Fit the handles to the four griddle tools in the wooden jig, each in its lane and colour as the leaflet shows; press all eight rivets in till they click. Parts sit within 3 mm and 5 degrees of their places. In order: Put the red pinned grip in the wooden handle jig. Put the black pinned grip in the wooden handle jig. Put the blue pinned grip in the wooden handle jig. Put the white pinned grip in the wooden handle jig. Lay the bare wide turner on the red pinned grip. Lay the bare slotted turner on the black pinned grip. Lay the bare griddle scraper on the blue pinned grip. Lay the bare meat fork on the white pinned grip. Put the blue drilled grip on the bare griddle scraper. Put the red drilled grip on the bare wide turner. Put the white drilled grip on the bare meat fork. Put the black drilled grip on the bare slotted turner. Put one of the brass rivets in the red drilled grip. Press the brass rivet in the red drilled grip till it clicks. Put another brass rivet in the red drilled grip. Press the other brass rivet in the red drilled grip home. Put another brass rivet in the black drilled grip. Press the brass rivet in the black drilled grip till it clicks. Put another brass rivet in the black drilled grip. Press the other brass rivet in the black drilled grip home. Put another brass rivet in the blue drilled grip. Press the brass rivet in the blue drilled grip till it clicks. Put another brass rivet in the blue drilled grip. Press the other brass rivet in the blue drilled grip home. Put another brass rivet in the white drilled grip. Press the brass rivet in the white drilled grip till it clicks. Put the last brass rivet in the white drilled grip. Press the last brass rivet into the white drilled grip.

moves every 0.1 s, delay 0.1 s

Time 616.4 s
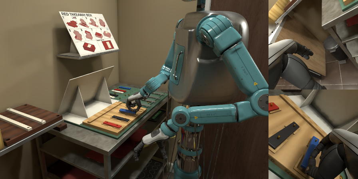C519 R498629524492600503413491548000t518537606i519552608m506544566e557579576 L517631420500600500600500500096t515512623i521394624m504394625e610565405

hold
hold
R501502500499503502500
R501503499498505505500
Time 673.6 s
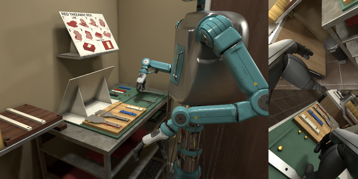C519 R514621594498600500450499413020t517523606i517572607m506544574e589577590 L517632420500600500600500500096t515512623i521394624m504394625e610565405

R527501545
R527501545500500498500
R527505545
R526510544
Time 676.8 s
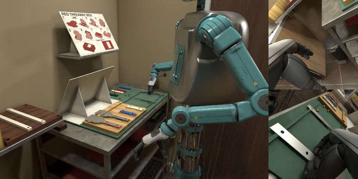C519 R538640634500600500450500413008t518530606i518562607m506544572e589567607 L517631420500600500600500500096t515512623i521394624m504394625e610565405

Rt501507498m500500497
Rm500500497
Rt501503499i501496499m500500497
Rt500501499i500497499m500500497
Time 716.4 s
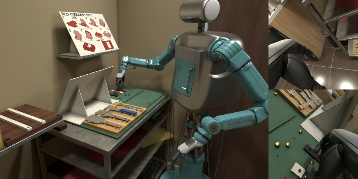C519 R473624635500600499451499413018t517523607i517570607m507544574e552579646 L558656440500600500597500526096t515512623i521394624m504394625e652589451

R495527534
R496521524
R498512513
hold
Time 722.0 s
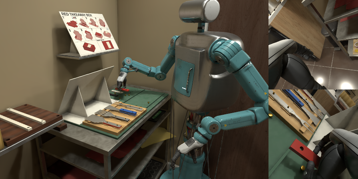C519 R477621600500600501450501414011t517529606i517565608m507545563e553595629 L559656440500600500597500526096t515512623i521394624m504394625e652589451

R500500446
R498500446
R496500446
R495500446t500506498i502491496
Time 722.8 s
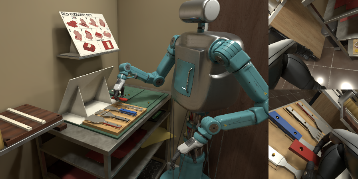C519 R475622550500600501450501413011t517529606i518565608m507545563e544600604 L558656440500600500597500526096t515512623i521394624m504394625e652589451

R493499447e479490481
R493500447e476486484
R494500446e474482484
R494500446e473479482
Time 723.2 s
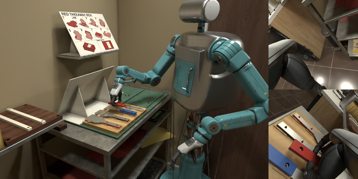C519 R472622527500600501450501413011t517529606i518564608m507545563e535596594 L558656440500600500597500526096t515512623i521394624m504394625e652589451

R493500447e473476478
R493501447e478477470
R493503448e487480461
R494507450e494482456
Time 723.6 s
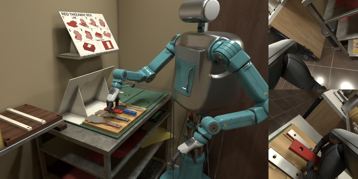C519 R469622504500600502450501413011t517529606i518564608m507545563e524586583 L558656440500600500597500526096t515512623i521394624m504394625e652589451

R495511460e496483465
R496513473e496485477
R498509487e498492489
hold
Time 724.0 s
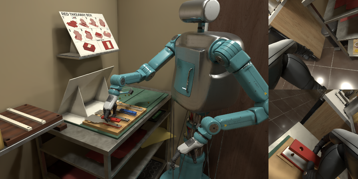C519 R468626489500600501450501413011t517529606i518564608m507545563e521578568 L558656440500600500597500526096t515512623i521394624m504394625e652589451

L500500500
hold
R500501501500501500500
R501504504498504501500e501506510
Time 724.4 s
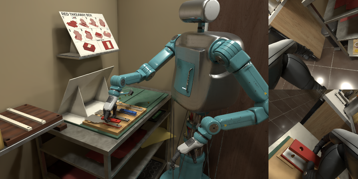C519 R468627488500600501450501414011t517529606i518564608m507545563e521577567 L558656440500600500597500526096t515512623i521394624m504394625e652589451

R503507507496507502500e501510518
R504509507497506501500
R503508504498503500500
R501505501
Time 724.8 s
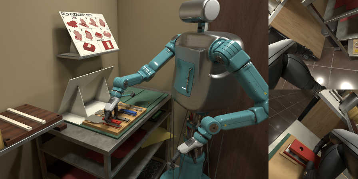C519 R468629490498600497444497418011t517529606i518564608m507545563e522581572 L558656440500600500597500526096t515512623i521394624m504394625e652589451

R500502500
hold
hold
R500502499
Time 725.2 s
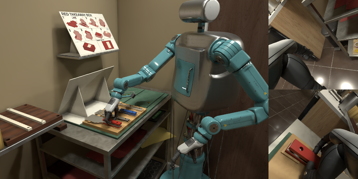C519 R469631491498600497443496418011t517529606i518564608m507545563e522581573 L558656440500600500597500526096t515512623i521394624m504394625e652589451

R500504499
R500504499501500500500
R500504500t500504498i501494496
R500503500t500502499i500498499
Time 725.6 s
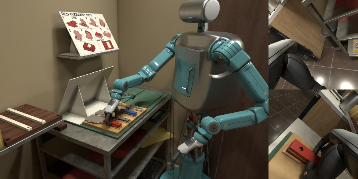C519 R469632490498600497443497418011t517529606i518564608m507545563e523581572 L558656440500600500597500526096t515512623i521394624m504394625e652589451

Rt500499500i500501500
Rt500498500i500501500
Rt500497500i500502500
Rt500497500i500502500
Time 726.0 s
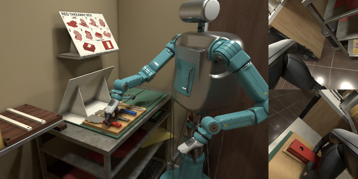C519 R469633490498600497443497418012t517528606i518566608m507545563e523581572 L558656440500600500597500526096t515512623i521394624m504394625e652589451

Rt499495500i499505500m500500502
Rt499497500m500499506
Ri499502499
Rm500500506
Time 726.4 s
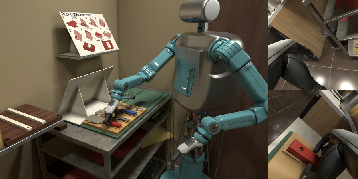C519 R469633490498600497443497418019t517523606i517571608m507544567e523581572 L558656440500600500597500526096t515512623i521394624m504394625e652589451

Rm500500506
hold
hold
hold
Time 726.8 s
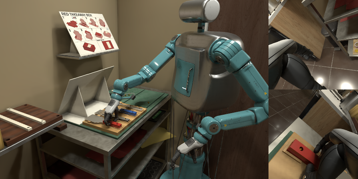C519 R469633490498600497443497418019t517523606i517570607m507544573e523581572 L558656440500600500597500526096t515512623i521394624m504394625e652589451

Re508506494
Re513510490
R501500499e514510489
Re514508488
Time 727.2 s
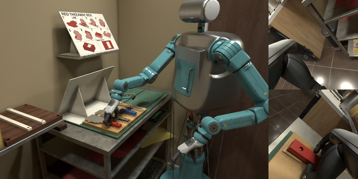C519 R469633490499600497443497418019t517523606i517570607m507544574e526584569 L558656440500600500597500526096t515512623i521394624m504394625e652589451

R500500500
Re506502495
hold
hold
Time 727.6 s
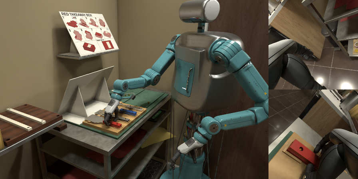C519 R469633490498600497443497418019t517523606i517570607m507544574e529586566 L558656440500600500597500526096t515512623i521394624m504394625e652589451

hold
R500487504e494499509
R501475510e488498521
R503473524e488502533
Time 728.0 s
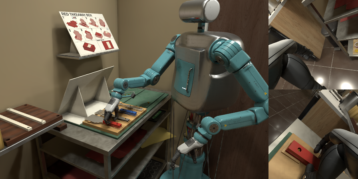C519 R469629491498600497443497418019t517523606i517570607m507544574e529586567 L558656440500600500597500526096t515512623i521394624m504394625e652589451

R504478538e493507542
R505488549e495506551
R506496553500499499500
R507500554e509509546
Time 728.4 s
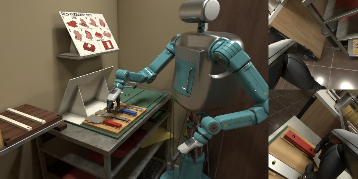C519 R470621505498600497443496418019t517523606i517570607m507544574e525588584 L558656440500600500597500526096t515512623i521394624m504394625e652589451

R507501554501499499500e512509544
R506501554501498499500e512504544
R505500555
R506500555
